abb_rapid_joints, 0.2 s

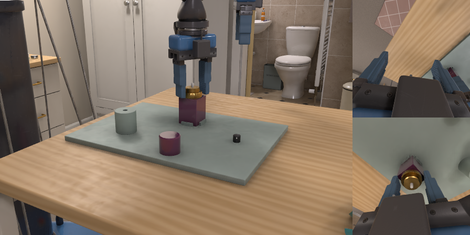R joints -38 22 61 0 -83 68, 463 78 889, 1 0 -100, -51 -86 0, 52. L joints 16 10 95 0 -105 10, 482 331 981, 0 0 -100, 44 -90 0, 94. Torso joints 845. Camera 828 -617 1089, -48 82 -32, 86 50 -1
T_ROB_R: MoveAbsJ [-37.6,21.9,61.4,-0.4,-82.9,68.0], vmax, fine, tool0;
T_ROB_R: g_MoveTo 51.7;
T_ROB_L: MoveAbsJ [16.1,10.4,94.5,0.1,-104.9,10.0], vmax, fine, tool0;
T_ROB_L: g_MoveTo 94.0;
Set_torso [845.0];

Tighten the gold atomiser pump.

T_ROB_R: MoveAbsJ [-37.6,21.9,61.3,-0.3,-82.9,65.2], vmax, fine, tool0;
